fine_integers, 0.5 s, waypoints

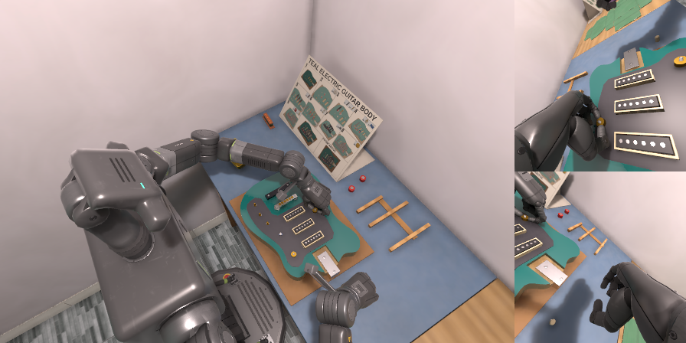R 379 -248 957, 0 0 -100, 100 8 0, 12, tips 18 28 106, 17 66 107, 7 44 74, -10 40 66, -21 39 60. L 474 36 873, 0 0 -100, -45 89 0, 4, tips 18 -33 106, 18 -60 108, 7 -44 66, -10 -40 59, -21 -40 53. Base. Camera 126 -319 1890, 21 50 -84, 86 -51 -9
37885,-24772,95729,-21235,-23115,-28,1224,1750,2775,10621,1737,6621,10737,662,4375,7370,-985,4035,6579,-2101,3904,5979,47360,3553,87287,7285,-30539,47,395,1773,-3270,10635,1808,-5978,10794,665,-4351,6620,-981,-4013,5896,-2133,-3999,5334,0,0,0

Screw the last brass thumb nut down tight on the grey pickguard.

37932,-24765,95711,-21245,-23125,-29,1272,1724,2690,10688,1712,6602,10734,662,4378,7383,-995,4146,6429,-2113,3955,5947,47317,3427,87169,2392,-31256,-51,0,2007,-5317,9405,2321,-3923,9408,665,-4454,6303,-974,-4159,5611,-2157,-4189,5090,-13,-32,-1
